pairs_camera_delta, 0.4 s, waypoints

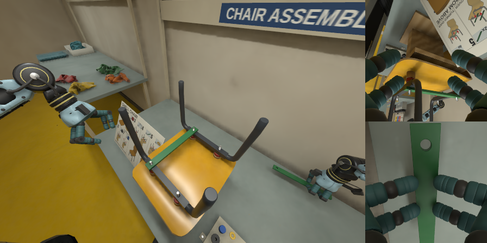R 611 317 581, 0 72 70, -63 54 -56, 13, tips 19 -15 106, 19 15 108, -19 15 107, -19 -15 107. L -276 50 431, 44 72 54, 24 -68 70, 54, tips 19 35 117, 19 -35 118, -19 -35 118, -19 35 118. Base. Camera 1395, 0 -72 -70

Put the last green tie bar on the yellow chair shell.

R: position x=-116 y=-68 z=-55 rotation rx=-1.6 ry=-4.6 rz=+5.8 grip=-13 thumb thumb_x=+0 thumb_y=+10 thumb_z=-7 index index_x=+0 index_y=-17 index_z=-13 middle middle_x=+0 middle_y=-17 middle_z=-15 ring ring_x=+0 ring_y=+16 ring_z=-13 | L: position x=+0 y=+0 z=+0 grip=-1 thumb thumb_x=+0 thumb_y=+0 thumb_z=-1 index index_x=+0 index_y=+0 index_z=+0 middle middle_x=+0 middle_y=+0 middle_z=+0 ring ring_x=+0 ring_y=+1 ring_z=+0 | base forward=+0 left=+0 turn_left=+0.0
